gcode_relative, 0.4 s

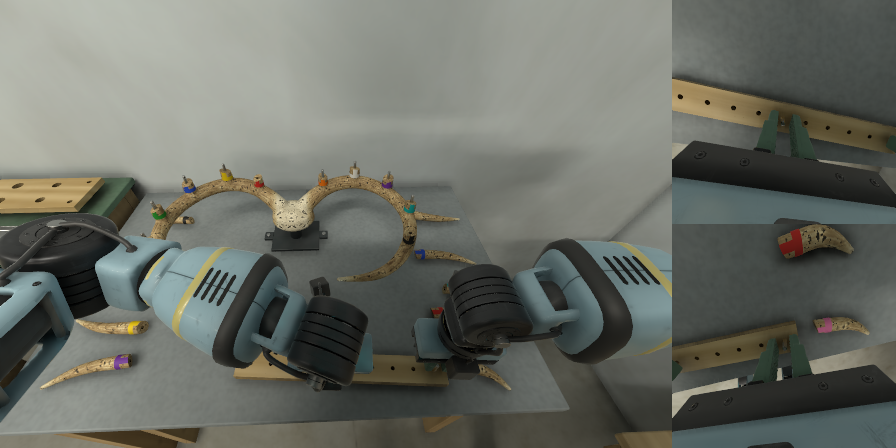R 351 -172 42, 1 0 -100, -3 -100 0, 17. L 356 7 43, 21 0 -98, -3 -100 -1, 17. Base. Head 0 46. Camera 201 0 535, 70 0 -72, 0 -100 0

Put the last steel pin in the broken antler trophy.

T1 G91 G1 X0.1 Y0.1 Z-1.1 A0.0 B0.0 C0.0 S2.4
T2 G91 G1 X0.0 Y0.0 Z-0.3 A-0.5 B0.0 C0.0 S3.3
